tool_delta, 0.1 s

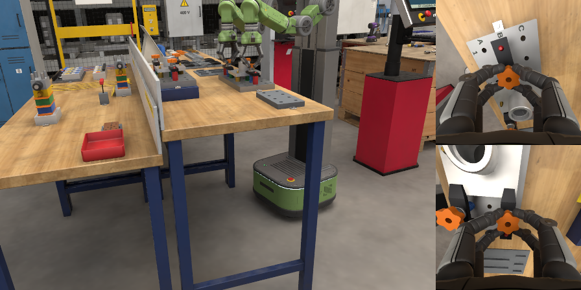R 43 240 1779, 0 100 0, -93 0 -36, 13, tips 20 -15 145, 18 15 145, -18 14 145, -18 -15 145. L 146 240 1599, 0 100 0, -100 0 3, 10, tips 20 13 144, 18 -13 144, -18 -15 145, -18 15 144. Base. Camera 1225, -1 37 93, 100 4 0

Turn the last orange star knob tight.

R499499497501501519496t500499500i500501500m500501500r500499500 L499501498500501519490t499501500i500504498m500506497r500494498 B500500500
